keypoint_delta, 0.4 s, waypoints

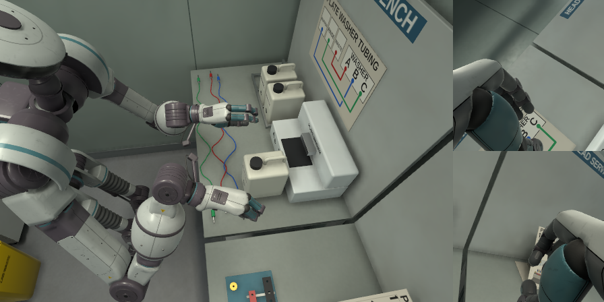R 55 743 283, 44 90 -2, 85 -43 -32, 13, tips 24 34 133, 26 80 135, 8 55 93. L 70 688 595, 90 40 15, -43 84 34, 42, tips 22 -27 153, 30 -89 155, 6 -89 154. Base. Camera 1894, -1 83 56, 100 1 0

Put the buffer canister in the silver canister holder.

R492571537460508469458519482t500502500i500500501m500499500 L520509444469491575491530528t500500500i500500500m500500500
